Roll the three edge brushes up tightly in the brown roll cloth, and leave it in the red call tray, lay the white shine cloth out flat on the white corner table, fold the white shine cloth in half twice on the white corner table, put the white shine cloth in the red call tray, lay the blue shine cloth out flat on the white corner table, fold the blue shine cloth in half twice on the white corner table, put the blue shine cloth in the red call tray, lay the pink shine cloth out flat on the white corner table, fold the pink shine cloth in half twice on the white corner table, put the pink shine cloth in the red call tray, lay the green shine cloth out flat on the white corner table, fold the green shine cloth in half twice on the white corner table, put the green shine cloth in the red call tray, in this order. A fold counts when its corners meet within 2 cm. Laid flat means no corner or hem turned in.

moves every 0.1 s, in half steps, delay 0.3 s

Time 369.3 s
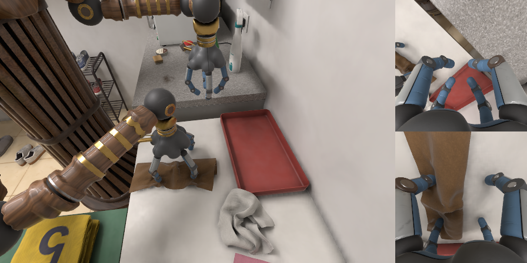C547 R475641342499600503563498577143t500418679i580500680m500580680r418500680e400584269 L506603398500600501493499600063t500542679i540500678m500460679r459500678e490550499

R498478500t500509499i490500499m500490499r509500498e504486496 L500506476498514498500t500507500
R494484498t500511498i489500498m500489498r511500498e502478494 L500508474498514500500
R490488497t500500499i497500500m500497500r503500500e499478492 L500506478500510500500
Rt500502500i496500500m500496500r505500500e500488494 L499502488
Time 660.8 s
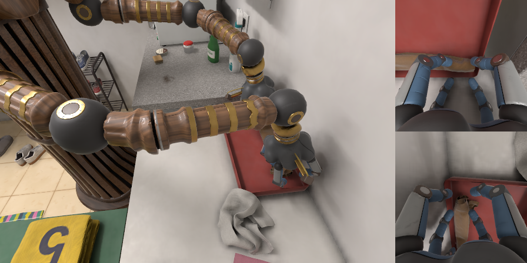C547 R570630326533594502426524563064t500458679i544499679m500542679r458500679e443558308 L564630393532595503426523563065t500543679i542500679m500458679r458500679e492558484

R467476489502510504500 L475476490500500504500e503492486
R463476487504510506500 L471476490e503492488
R459476485504512506500 L469478488500500504500
R457476483504514506500e482486471 L467476489500500506500
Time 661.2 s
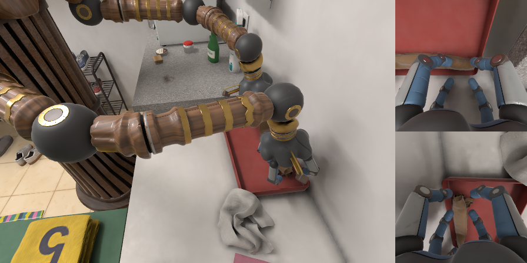C547 R565625324531595502430522568064t500458679i542500678m500542679r458500679e440555301 L559625391531595503426522563064t500542679i542500679m500458679r458500679e493555484

R457476483504514506500 L465476487
R457476483504514506500 L465476487500500504500
R455478484505514508500 L467478489498500506500
R457478483505512508500 L467480489498500506500
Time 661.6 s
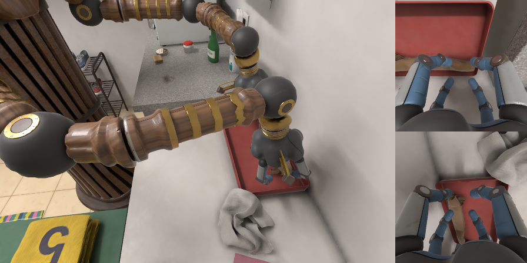C547 R556620321528596502436517575064t500458679i542500678m500542679r458500679e434552292 L552620389528596503425520563064t500542679i542500679m500458679r458500679e493553484

R459480485504512506500 L469482490500500506500
R463482485502512506500 L473482490
R467484487502510506500 L475484492500500504500
R471486490502508504500 L477486494e501494490
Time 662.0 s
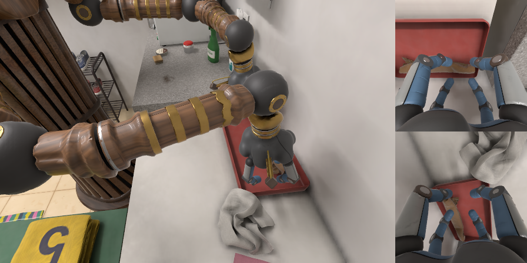C547 R547616317525597502444513582064t500458679i542500678m500542679r458500679e429551285 L546616386524597503424517563064t500542679i542500679m500458679r458500679e493552483

R477490494502506504500 L484490495500500502500e501494490
R484492495502506504500 L488492497500500502500e501498490
R492496499 L492496499e501502490
hold
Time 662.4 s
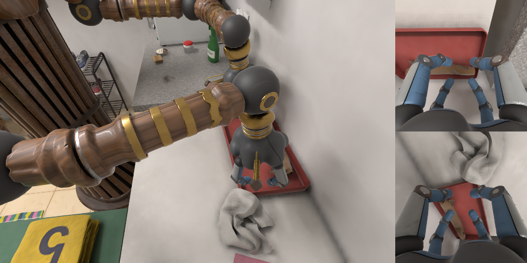C547 R540613314522598502449510585064t500458679i542500678m500542679r458500679e425550281 L541613384522597503424516563064t500542679i542500679m500458679r458500679e493550482

L498498502
hold
hold
hold
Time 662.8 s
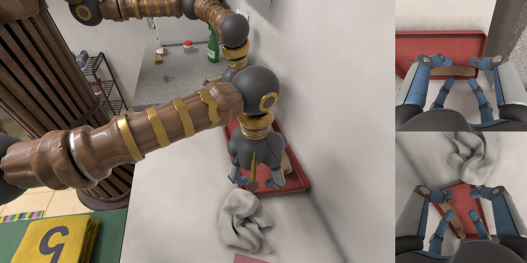C547 R540613314521598502450509586064t500458679i542500678m500542679r458500679e425550280 L540613384521598503424515563064t500542679i542500679m500458679r458500679e493550482

hold
R498498502
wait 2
Rm500499499
R500502504500498500500t500506500i495500500m500493499r506500500
R505506510498496500500t500511500i489500500m500488500r511500500
R507510513498494498500t500512500i489500500m500489500r512500500
R509512515498492498500t500512500i488500500m500489500r512500500
R509514517498492500500t500512500i488500500m500488500r512500500
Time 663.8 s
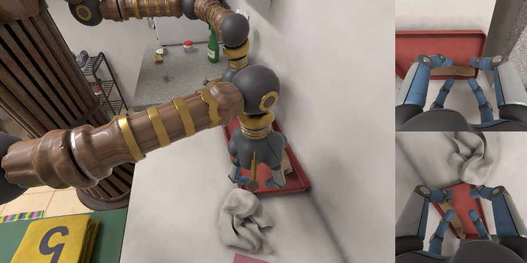C547 R540614315521598502449509586058t500461679i540500679m500539678r461500679e426550282 L540613384522598503424515563064t500542679i542500679m500458679r458500679e493550482

R512514521498492500500t500512500i488500500m500488500r512500500e518506525
R512516521498490498500t500510500i488500500m500488500r512500500e522502524
R512516521498490498500t500505500i494500500m500494500r506500500e520508524
R512518521498490500500t500503500i494500500m500495500r505500500
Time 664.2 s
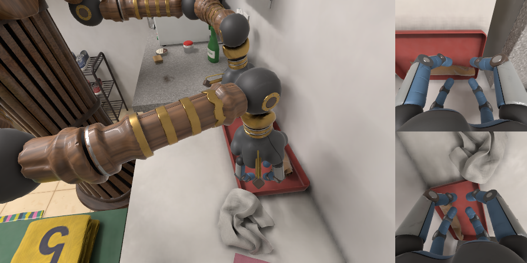C547 R543617318521598502444510582028t500477679i526500679m500525679r475500679e429551285 L540613384522598503424515563064t500542679i542500679m500458679r458500679e493550482

R512518519498490500500t500504498i495500497m500494497r506500497
R509518515498492498500t500501500i497500500m500498500r502500500
R507516517498492498500i499500500r501500500
R507516513498492498500m500501501r499500501
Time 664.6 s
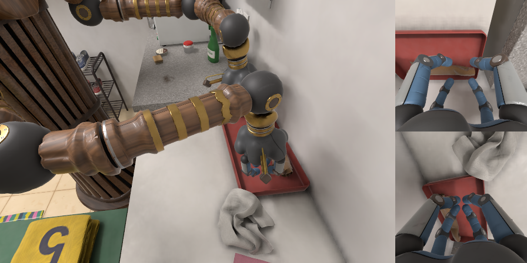C547 R546621323520598502438511578012t500485679i517500679m500516679r484500680e432553289 L540613384522598503424515563064t500542679i542500679m500458679r458500679e493550482

R507516511498492498500
R507516513498492500500
R507516513498492500500
R507516511498490498500
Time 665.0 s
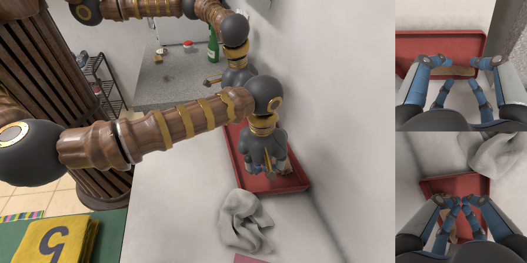C547 R548625326521598502433513573010t500485679i515500679m500515679r485500679e434555292 L540613384522598503424515563064t500542679i542500679m500458679r458500679e493550482

R507518511498492498500
R505516512498492500500
R505516512498492500500
R505516508498494498500
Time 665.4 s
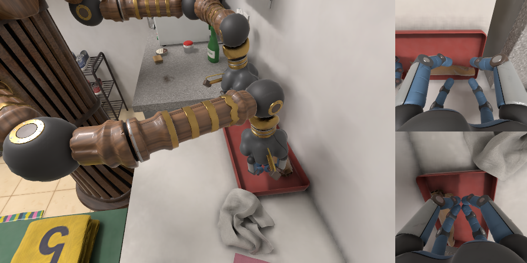C547 R550629328521598502428514568010t500485679i515500679m500515679r485500679e436557295 L540613384521598503424515563064t500542679i542500679m500458679r458500679e493550482

R503516508500496498500
R502514506500496500500
R500514504
R500514502e507506515
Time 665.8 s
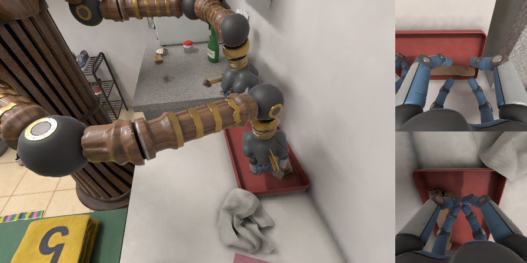C547 R552634330521598502425515564010t500485679i515500679m500515679r485500679e437559298 L540613384521598503424515563064t500542679i542500679m500458679r458500679e493550482

R500516500e505506514
R498514500
R498514500
R500508500
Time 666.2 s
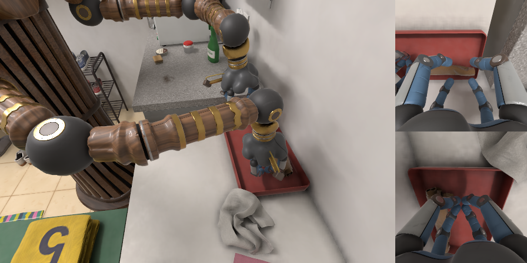C547 R553637331521598502424515563010t500485679i515500679m500515679r485500679e438560299 L540613384521598503424515563064t500542679i542500679m500458679r458500679e493550482

R500504500
R500500500
R502500502
R508498503
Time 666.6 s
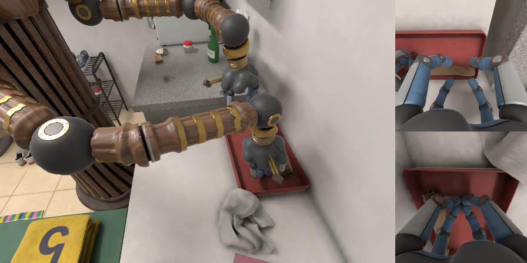C547 R553640331520598502424515563010t500485679i515500679m500515679r485500679e438562300 L540613384521598503424515563064t500542679i542500679m500458679r458500679e493550482

R510498503
R512498501
R512498501
R512498503
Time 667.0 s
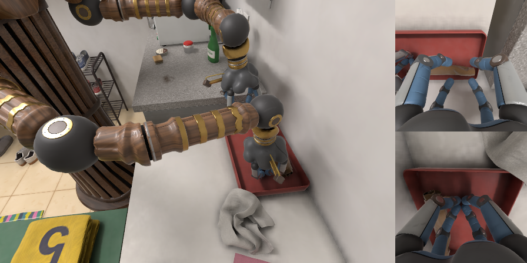C547 R555641331520598502424514563010t500485679i515500679m500515679r485500679e440562303 L540613384522598503424515563064t500542679i542500679m500458679r458500679e493550482

R514498501
R512496501
R510496503
R506498502
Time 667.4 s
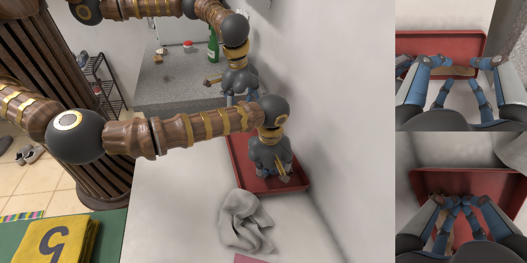C547 R558641332520598502424514563010t500485679i515500679m500515679r485500679e442562308 L540613384521598503424515563064t500542679i542500679m500458679r458500679e493550482

R502498500
R496494500
R492492499
R490490499
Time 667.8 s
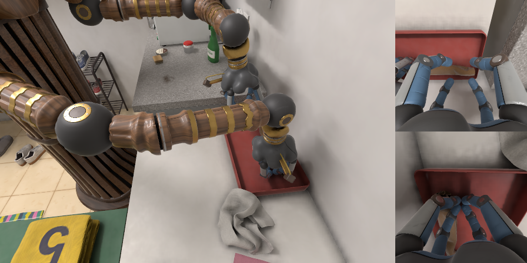C547 R561641332520598502424514563010t500485679i515500679m500515679r485500679e444561311 L540613384521598503424515563064t500542679i542500679m500458679r458500679e493550482

R488488499t500498500i502500500m500503500r497500500
R486482497500502500500t500492500i508500500m500508500r492500500
R486480495500504500500t500487500i513500500m500514500r487500500
R485476493502506500500t500483500i517500500m500517500r483500500
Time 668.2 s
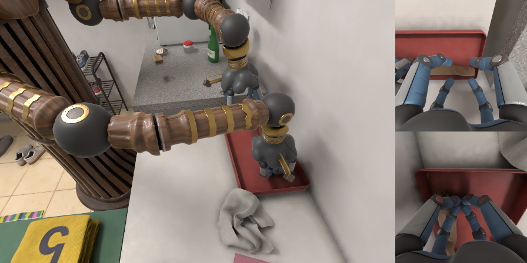C547 R560639332521598502424515563010t500485679i515500679m500515679r485500679e443561308 L540613384521598503424515563064t500542679i542500679m500458679r458500679e493550482

R485472491502510500500t500487500i514500500m500514500r486500500
R485470489504512500500e499484490
R485470489504512500500
R485470487502512500500
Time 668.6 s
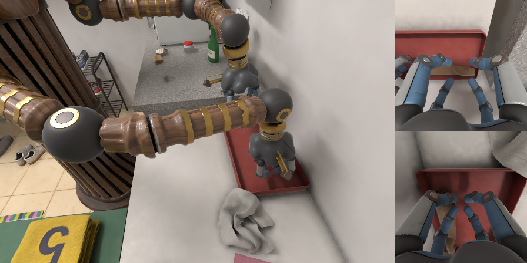C547 R558635330521598502427515566039t500470679i528500678m500529679r472500679e440559303 L540613384521598503424515563064t500542679i542500679m500458679r458500679e493550482

R487474489502510502500
R489480493502508502500
R492486495502506500500
R496492496
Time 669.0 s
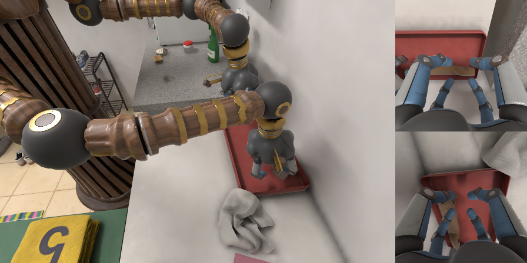C547 R555629328522598502433514573050t500465679i535500679m500535679r465500679e438555299 L540613384521598503424515563064t500542679i542500679m500458679r458500679e493550482

hold
hold
R494494496500504500500 L494496500498500500500t500498500i498500500m500502500r502500500
R493490489502510500500 L492496499t500496499i496500499m500505499r504500499
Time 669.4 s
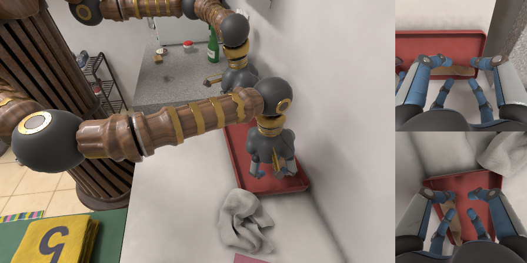C547 R554627327521598502436513576050t500465679i535500679m500535679r465500679e438555297 L540613384521598503424515563064t500542679i542500679m500458679r458500679e493550482

R491488483502512500500 L488496499498500500500t500498500i498500500m500502500r502500500
R490488479502514500500 L486494497496500498500
R490486475502516500500 L486494499
R488484473502518500500 L484494497496502498500m500499500
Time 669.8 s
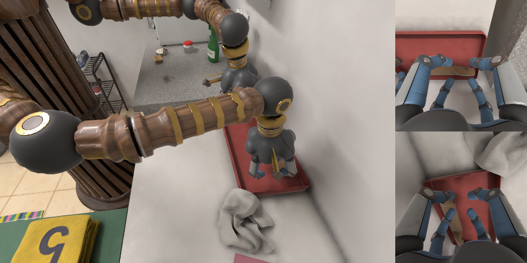C547 R553625325522598502439512579050t500465679i535500679m500535679r465500679e437554296 L539613384521598502424516563059t500540679i540500678m500461679r461500679e493550483

R488482471502520498500 L484494497
R487482469502522498500 L482494497496500500500
R487482469504522500500e493488491 L480494498494500498500
R487482469504522500500e495490492 L480494498494500498500
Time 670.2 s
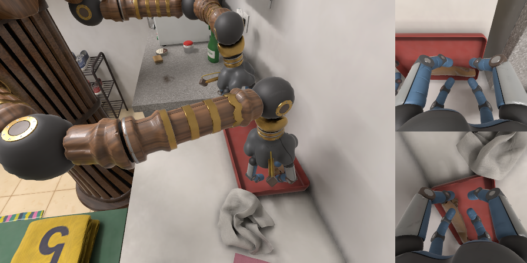C547 R552623319522598500450511586050t500465679i535500679m500535679r465500679e434554292 L537612383523597499425518563060t500540679i540500679m500461679r460500679e493551485

R487482467502524498500e493498491 L480492498494500498500
R485486469504524498500e495502490 L480492498494502498500
R485488469504522500500e498500494 L478492498494502498500
R487488469504522500500e496500494 L478490498494500498500
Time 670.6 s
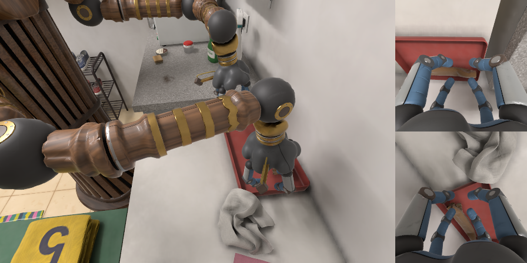C547 R549619312523597499466509594050t500465679i535500679m500535679r465500679e431551287 L533610383524597495425522562060t500540679i540500679m500460679r460500679e492552488

R490492473504522500500e496498496 L478490498494500498500
R488496473502522500500 L476492496494502498500
R488496475502522500500 L476492496494502498500
R488496477504520498500 L478492498494500498500
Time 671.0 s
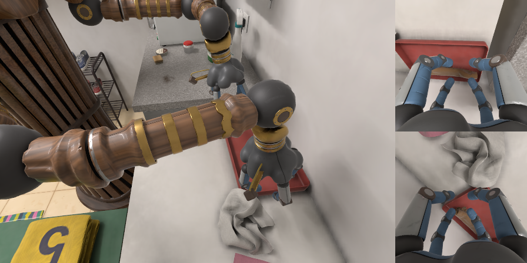C547 R547617305523597497483507598050t500465679i535500679m500535679r465500679e428551284 L528609382525596490425526562060t500540679i540500679m500460679r460500679e492553491

R488498477504520498500 L478492498494500498500e498502506
R488500475504522500500 L476492496494500498500
R488500475504524500500 L476492496494502498500
R488500475504526498500 L478494498494502498500
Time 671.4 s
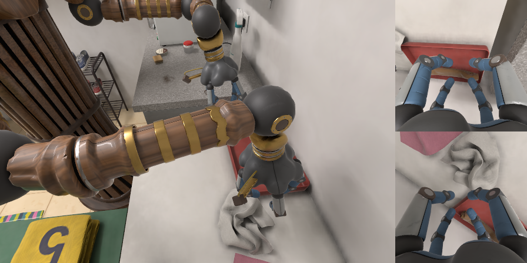C547 R545616299524597496500504600050t500465679i535500679m500535679r465500679e425551280 L524607381526595486426530561060t500540679i540500679m500460679r460500679e491554494

R488502475504524498500 L478492498494500498500
R488502473504524498500 L478492498494500498500
R488500475504524498500 L478492498494502498500
R486500477504524498500 L480492498494502498500
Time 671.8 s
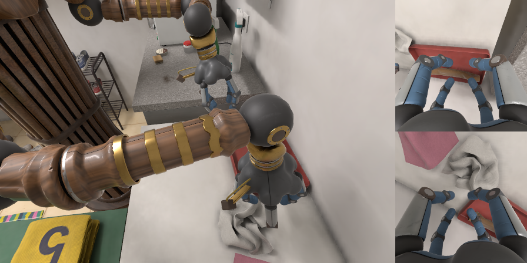C547 R543617293524597495519501598050t500465679i535500679m500535679r465500679e422552278 L519606380528594481427533560060t500540679i540500679m500460679r460500679e491555496

R488502477504524500500e496498498 L482492497494500498500
R488502477504524500500 L480494498494500498500
R490500479504522498500 L482496499
R490500481504520498500 L484496499496502500500
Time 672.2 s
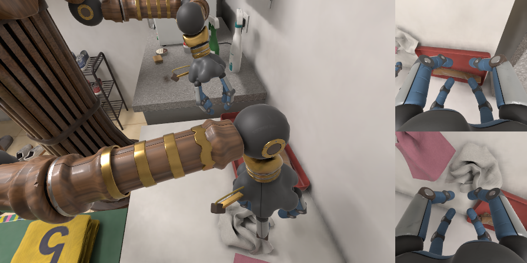C547 R540618288524597493537497593050t500465679i535500679m500535679r465500679e420553275 L515604379529593476428537559060t500540679i540500679m500460679r460500679e490557498

R490500481504518498500 L486494499496500500500
R491500485504516498500 L486494499496500498500
R491500489502514500500 L486496499e500500500
R491500489502512500500 L490496501498500500500e500498502
